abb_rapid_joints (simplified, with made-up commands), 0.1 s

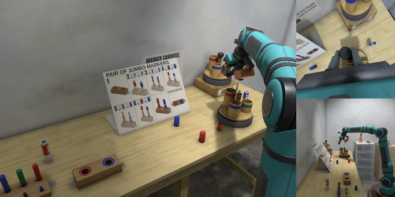R joints 45 8 87 13 60 151, 641 -512 1029, 44 -16 -88, -34 -94 0, 34. Camera -35 424 1483, 73 -48 -49, -55 -83 0
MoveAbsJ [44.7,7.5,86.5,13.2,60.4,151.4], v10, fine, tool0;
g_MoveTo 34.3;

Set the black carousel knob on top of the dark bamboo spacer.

MoveAbsJ [48.5,3.2,90.8,14.7,61.6,147.4], v300, fine, tool0;
g_MoveTo 24.5;
